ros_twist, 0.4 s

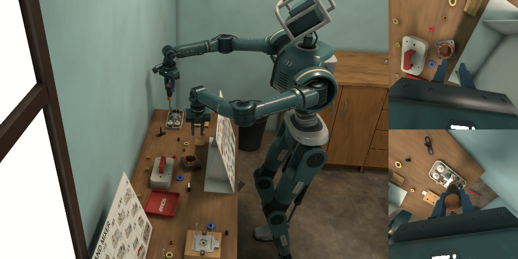R 612 -328 206, 0 -2 -100, 67 -74 1, 31. L 496 56 183, 0 -1 -100, -100 -1 0, 30. Base. Camera 654 1619 1275, -8 -82 -56, -100 8 2

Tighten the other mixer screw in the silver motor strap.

right_twist: {linear: {x: 0.003, y: -0.002, z: 0.017}, angular: {x: 0.01, y: 0.02, z: 1.28}}
right_gripper: {position: 0.000}
left_twist: {linear: {x: 0.000, y: 0.000, z: 0.000}, angular: {x: 0.00, y: 0.00, z: 0.00}}
left_gripper: {position: 0.030}
cmd_vel: {linear: {x: 0.000, y: 0.000}, angular: {z: 0.000}}
